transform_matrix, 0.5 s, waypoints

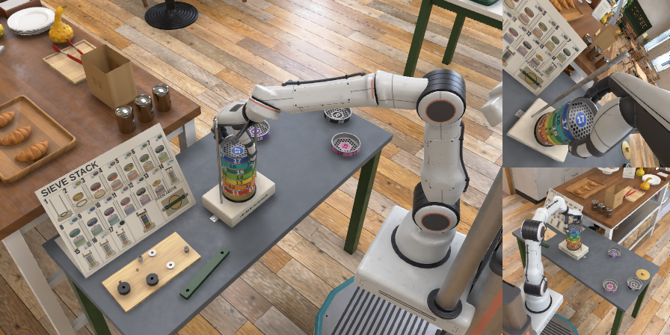R 644 91 248, -3 -17 -99, 98 -20 0, 99, tips 22 7 177, 34 127 178, 9 127 178, -14 60 80, -31 60 72. Base. Camera 7 1006 1303, 38 -59 -72, -84 -54 0
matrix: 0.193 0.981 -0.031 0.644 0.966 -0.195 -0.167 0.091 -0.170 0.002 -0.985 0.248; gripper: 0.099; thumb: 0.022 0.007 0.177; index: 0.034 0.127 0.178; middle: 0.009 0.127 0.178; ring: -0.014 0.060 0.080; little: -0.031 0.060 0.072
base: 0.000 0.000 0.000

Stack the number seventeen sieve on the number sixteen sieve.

matrix: 0.193 0.981 -0.031 0.644 0.966 -0.196 -0.167 0.090 -0.170 0.002 -0.985 0.252; gripper: 0.103; thumb: 0.022 0.005 0.176; index: 0.034 0.130 0.178; middle: 0.009 0.130 0.178; ring: -0.014 0.060 0.079; little: -0.030 0.059 0.073
